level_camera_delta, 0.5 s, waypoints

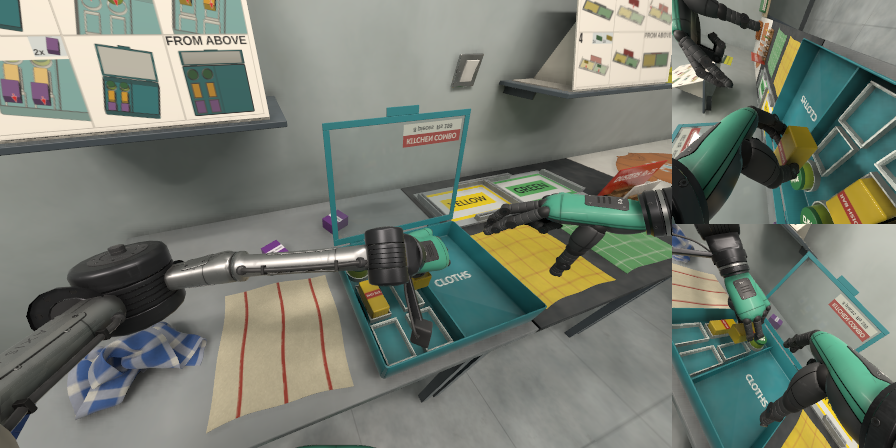R 328 290 270, -20 97 16, -74 -25 63, 96, tips 15 -12 123, 23 106 124, 6 106 125, -10 40 66, -21 39 60. L 164 379 300, -2 86 51, -97 12 -23, 35, tips 16 -20 124, 24 -69 125, 6 -69 125, -10 -42 56, -22 -42 51. Base. Head 0 33. Camera 491, 0 66 76, 100 0 0

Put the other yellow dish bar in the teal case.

R499500500t500500500i500500500r500500500l500500500 L502510500500501500485t500476494i499510498m499512496r500500500l500500500 B500500500
